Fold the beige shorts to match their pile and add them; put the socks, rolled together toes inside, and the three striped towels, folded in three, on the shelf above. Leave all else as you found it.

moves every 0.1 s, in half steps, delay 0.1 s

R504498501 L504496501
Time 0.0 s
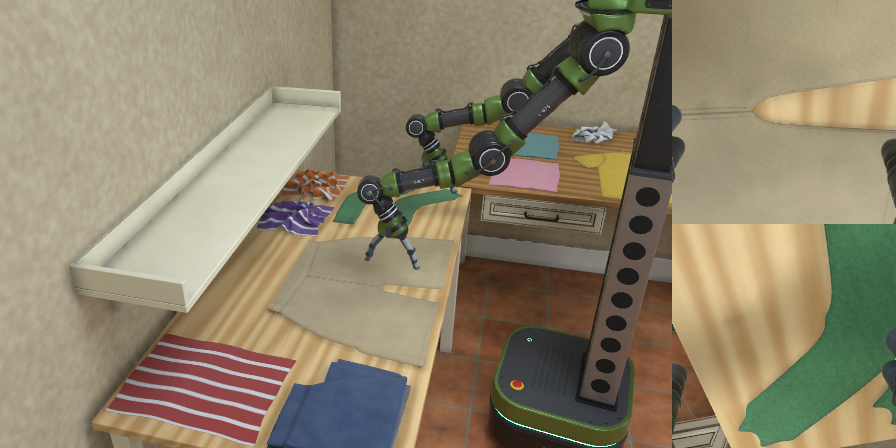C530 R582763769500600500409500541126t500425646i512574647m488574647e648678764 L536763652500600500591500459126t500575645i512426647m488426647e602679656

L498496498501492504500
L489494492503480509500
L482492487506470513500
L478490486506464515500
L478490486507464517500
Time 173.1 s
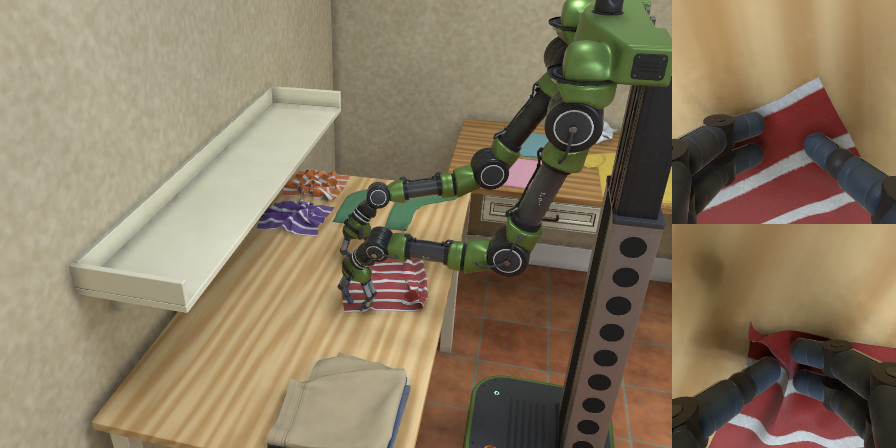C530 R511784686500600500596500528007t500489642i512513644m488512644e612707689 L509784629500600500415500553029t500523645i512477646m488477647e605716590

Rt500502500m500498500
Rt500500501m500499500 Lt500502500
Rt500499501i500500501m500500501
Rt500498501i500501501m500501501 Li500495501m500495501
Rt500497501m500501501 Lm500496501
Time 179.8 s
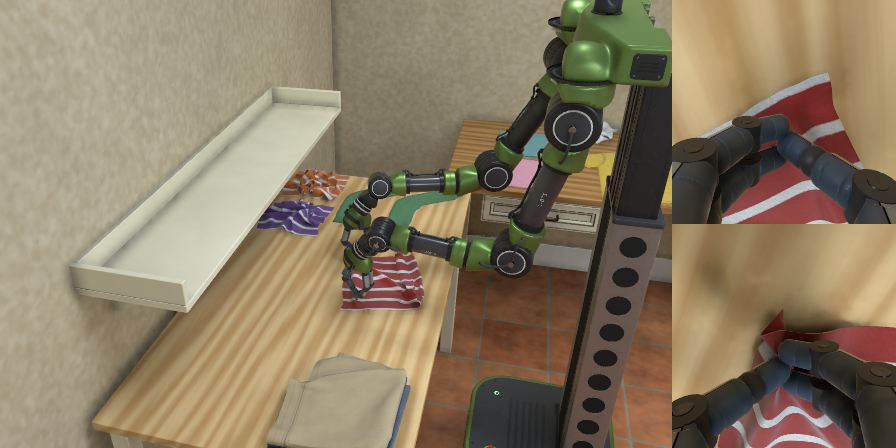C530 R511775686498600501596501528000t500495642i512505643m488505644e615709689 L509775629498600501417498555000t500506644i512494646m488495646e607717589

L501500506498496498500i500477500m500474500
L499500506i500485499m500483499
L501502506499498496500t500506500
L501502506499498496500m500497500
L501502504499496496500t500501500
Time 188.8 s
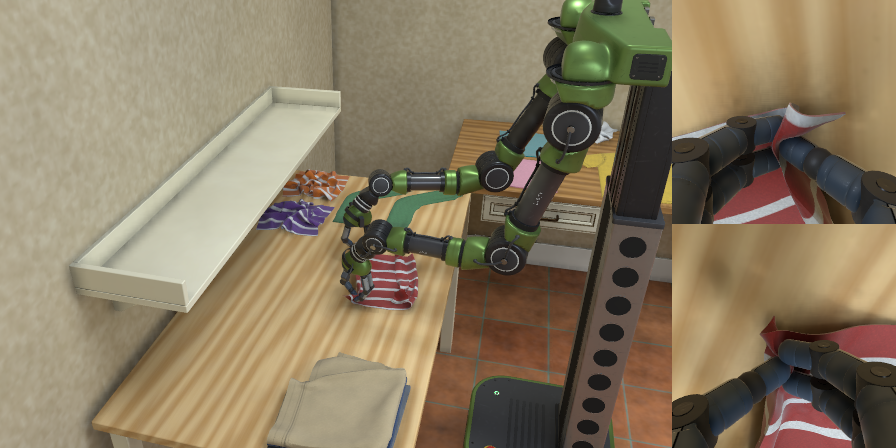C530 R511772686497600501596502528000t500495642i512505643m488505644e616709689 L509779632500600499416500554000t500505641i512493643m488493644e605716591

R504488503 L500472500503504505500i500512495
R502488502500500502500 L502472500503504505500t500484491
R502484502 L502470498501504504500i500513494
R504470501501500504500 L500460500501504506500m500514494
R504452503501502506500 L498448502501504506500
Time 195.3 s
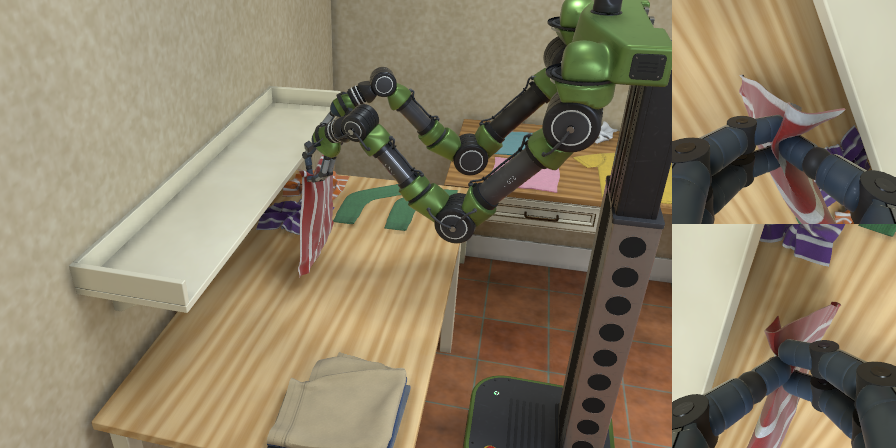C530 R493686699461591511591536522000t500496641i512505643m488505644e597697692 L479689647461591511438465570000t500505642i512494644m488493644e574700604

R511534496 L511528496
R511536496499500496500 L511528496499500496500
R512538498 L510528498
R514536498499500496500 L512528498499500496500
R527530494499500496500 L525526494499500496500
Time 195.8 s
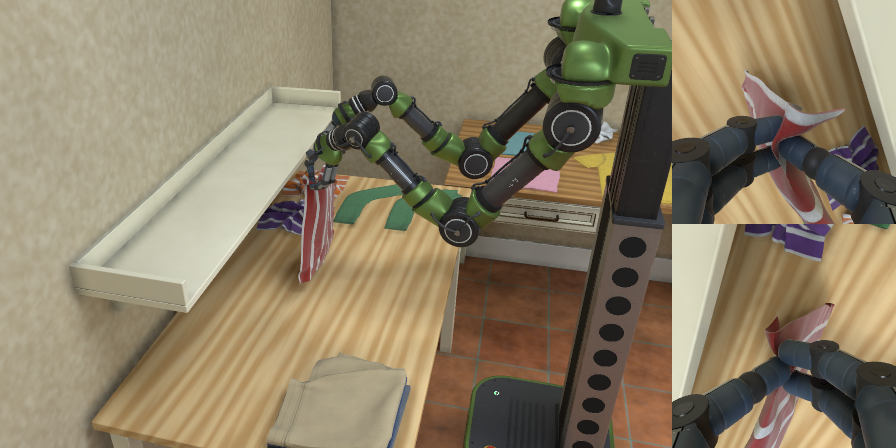C530 R495693698463592510592534521000t500496641i512505643m488505644e600699692 L481695646463592511437467570000t500505642i512494644m488493644e576702603

R542524488499500494500 L540522490499500496500
R553520484499500494500 L551522486499500494500
R557520484499500494500 L555520484499500494500
R557520484499498494500 L555520484497500493500
R557520484499498494500 L553520486497500493500
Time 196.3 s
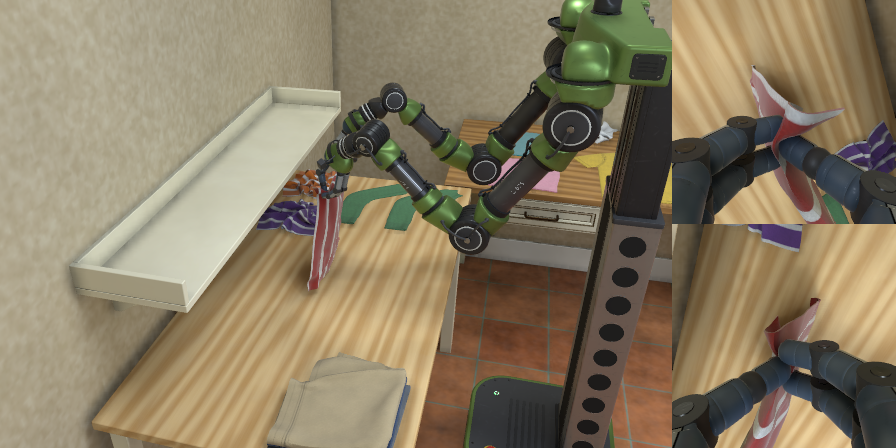C530 R506700695467594509593530521000t500496641i512505643m488505644e609705690 L491701643467594510436470570000t500505642i512494644m488493644e584707600

R555522484499498492500 L551520486497500493500
R555522486499500492500 L553522486497500491500
R555520484497500491500 L553520486
R557522484 L553522486499500494500
R555526484499498494500 L553528486499500494500
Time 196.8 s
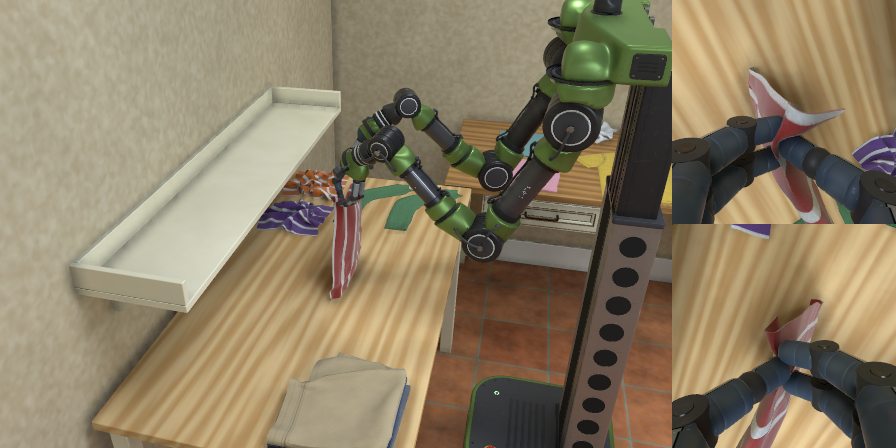C530 R518705692472596508594525521000t500496641i512505643m488505644e617710689 L503706640472596508434475571000t500505642i512494644m488493644e592711597

R553534486499498494500 L553534486497500493500
R550538488499498494500 L551538486497500493500
R549540487499498494500 L549540485497500493500
R549540485499498494500 L549540487499500494500
R551540486499498494500 L550540488499502494500
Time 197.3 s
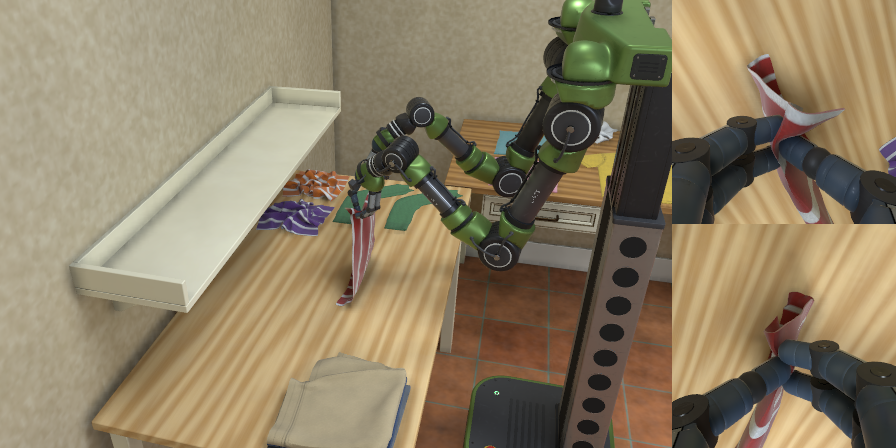C530 R528712689476597507595522523000t500496641i512505643m488505644e626714688 L513714637476597507433479571000t500505642i512493644m488493644e600715594

R551540486499498494500 L551540486499502494500
R551540486499498494500 L551540486
R551540486499498494500 L549540485499500496500
R550542488499498494500 L549540487497500495500
R550540488499498494500 L549540487497500493500
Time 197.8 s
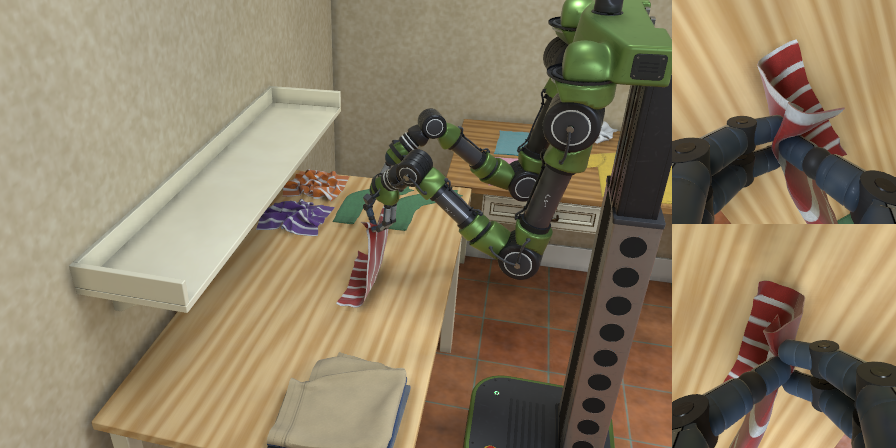C530 R539722686481598506596517524000t500495641i512505643m488505644e638717688 L524723634480598506433482572000t500505642i512493644m488493644e612718589

R549540487 L550540488499502494500
R547540487499498496500 L547540487499502494500
R545542487497498495500 L545540487
R543542486497498493500 L542540488499500496500
R542540488 L542542488499500496500
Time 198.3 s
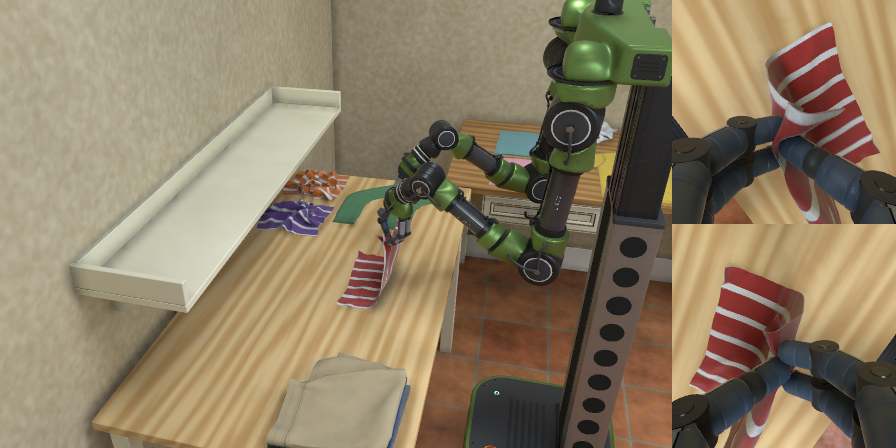C530 R549731683484599504596514525000t500495641i512505643m488505644e650719688 L534733632484599505433486573000t500505642i512493644m488493644e623720584

R542540490499500496500 L540542490499500496500
R542540490499498496500 L540540488499502496500
R542540488499498496500 L540540488499502496500
R540540488499498496500 L540540488499502496500
R540540488499498496500 L542540488499500494500
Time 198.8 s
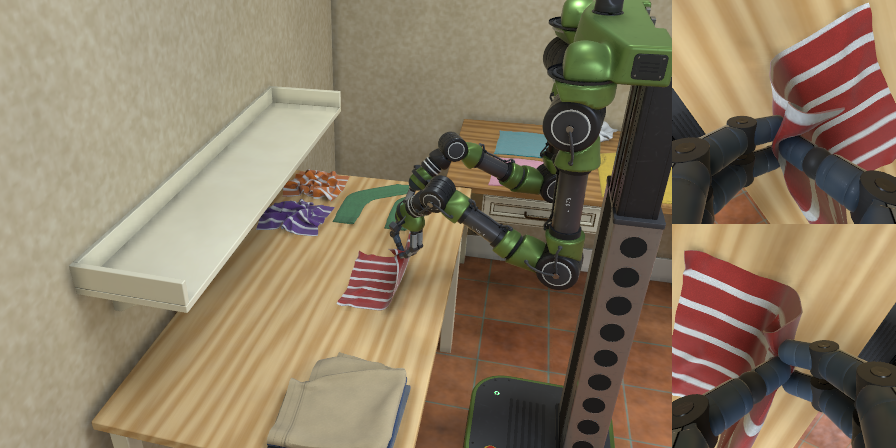C530 R558740681488599503596511526000t500495641i512505643m488505644e661720688 L543742629487599504433489573000t500505642i512493644m488493644e633720579

R540540488499498496500 L542540488499500494500
R542540488499498494500 L540540490499500496500
R542540490 L540542490499500496500
R542542490499500496500 L540542488499500496500
R540540490499498496500 L538538490499502496500
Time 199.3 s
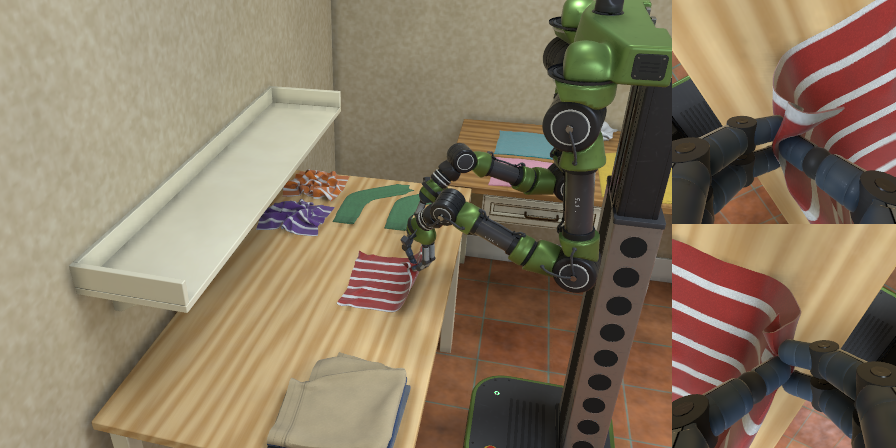C530 R568751678492600502596507527000t500495641i512505643m488505644e673719689 L552752626492600503433492574000t500505642i512493644m488493644e644718574

R528526492 L528524492
R515512496 L515512496
hold
hold
hold
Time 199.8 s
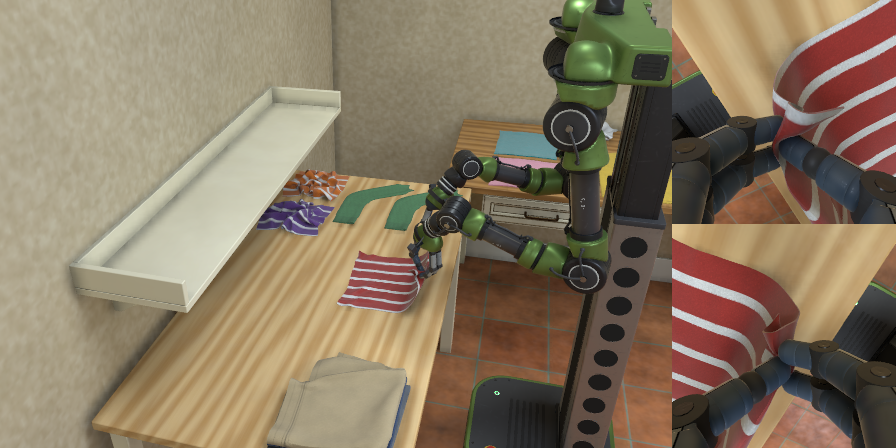C530 R572754677493600502596506528000t500495641i512505643m488505644e676718690 L556756625493600502433494574000t500505642i512493644m488493644e647717572

hold
hold
R504510499500500498500 L509510497498498498500
R506520499 L515524496498496498500
R508528499501500496500 L519534497499496496500
R510528500501498496500 L521536497499496496500
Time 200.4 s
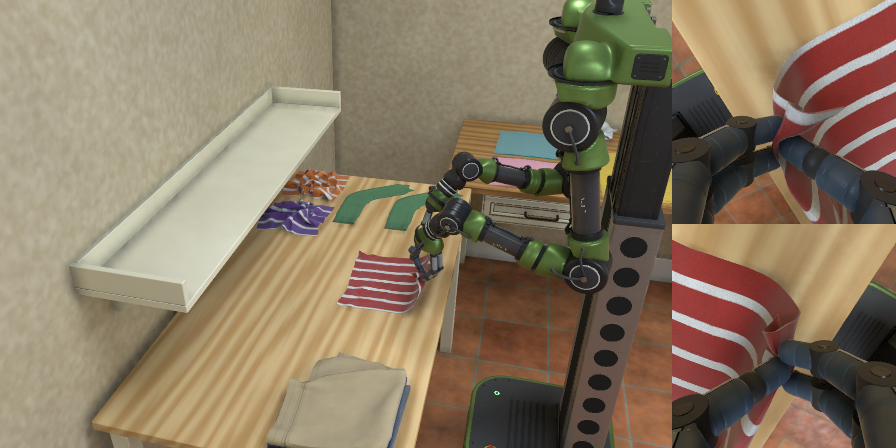C530 R572757677494600502596505528000t500495641i512505643m488505644e676718690 L557758625494600501432495573000t500505642i512493644m488493644e647717572

R510530500499498496500 L521536495499496496500
R508530499 L519536495499496496500
R500528502498498498500 L510530498
R489526504 L500526502500498498500
R481524507499500496500 L491524503501500496500
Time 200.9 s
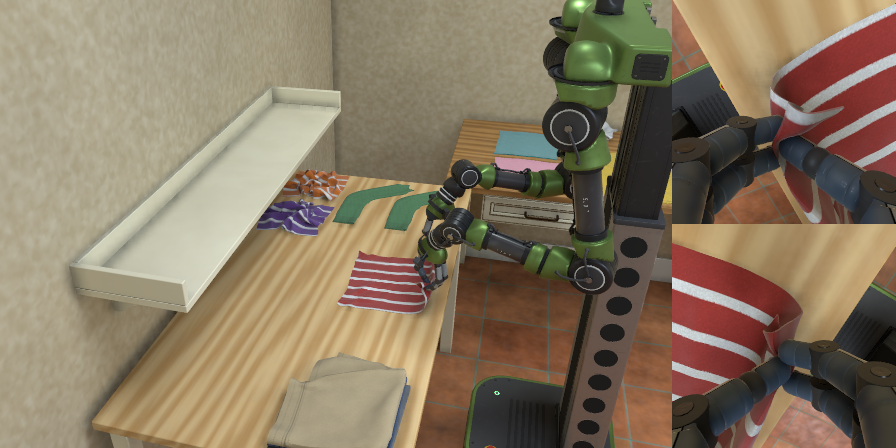C530 R573764677497600501596502529000t500495641i512505643m488505644e676718690 L561767625497600500430498572000t500505642i512493644m488493644e650716570

R479524507 L488522502499500496500
R479524507499500496500 L488522502
R481524507 L490520502498500498500
R481524507500500498500m500487494 L490520502
R483522507 L489518504
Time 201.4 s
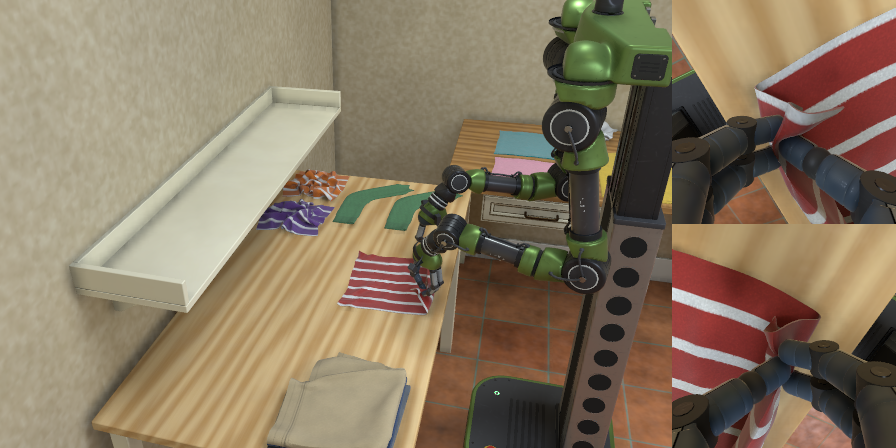C530 R568769679500600500596500529000t500495641i512505643m488505644e672719689 L558772625500600500430500572000t500505642i512493644m488493644e647717572

R481520505 L489518504
R483520505 L490518502
R481522505 L490516502
R481522505 L490516502
R483522505 L490516502
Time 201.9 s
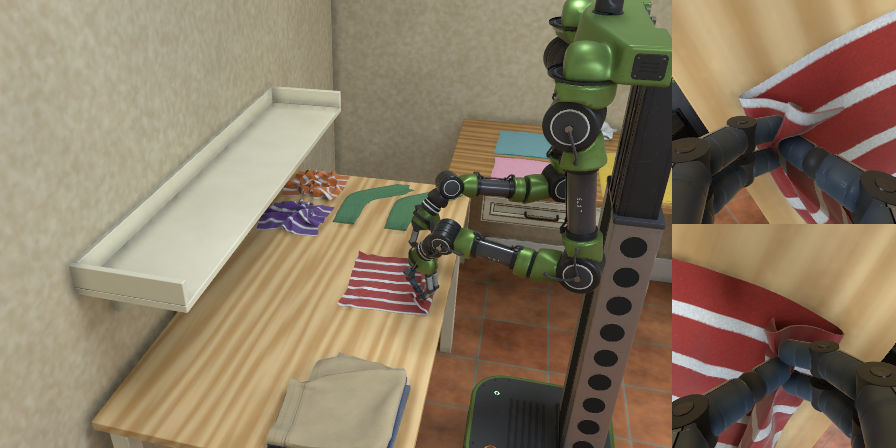C530 R563775680501600501596499529000t500495641i512505643m488505644e666719688 L555776626500600500430500572000t500505642i512493644m488493644e644718574

R483520505 L490516502
R483518505 L490516502
R485518506 L491516503
R487520504 L491516503
R487518504 L491514503
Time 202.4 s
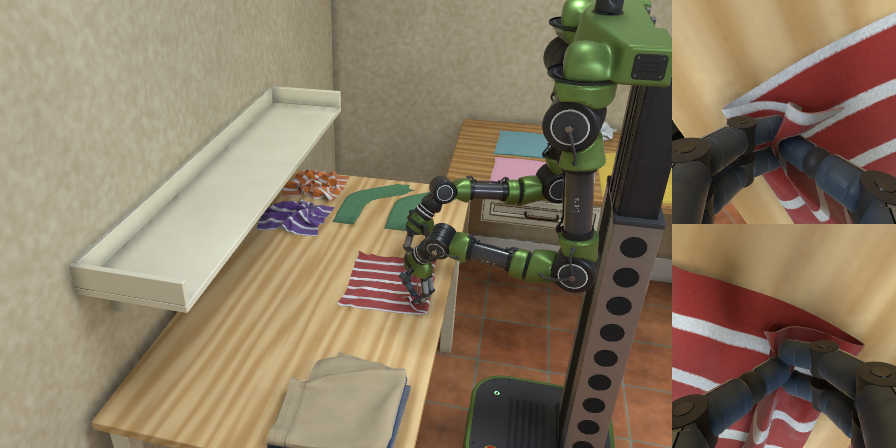C530 R559779681501600500596499529000t500495641i512505643m488505644e662720688 L552780627500600500430500571000t500505642i512493644m488493644e641719575

R489518504 L492514501
R489518504 L494514501
R493512503 L496510501
hold
Ri500488495
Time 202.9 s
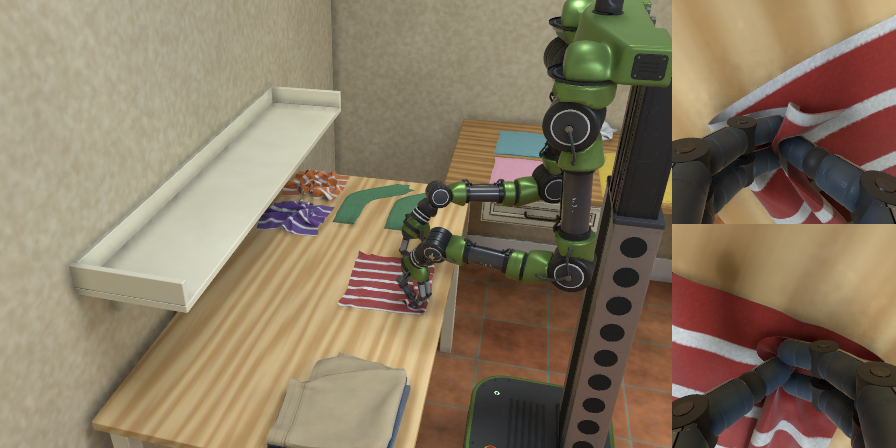C530 R557783682500600500596499529000t500495641i512505643m488505644e660720688 L550783627500600500430500571000t500505642i512493644m488493644e640719576

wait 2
R502502500t500516491i500487494 L502500498
Ri500488494
R498502500t500510495i500493497m500492496 L500502502t500490495i500508497m500509496
R496500501t500498501i500503501m500502500 L495500503t500502501i500498501m500499500
R496500501t500488503i500511502m500511502 L493500505t500514504i500488503m500489502
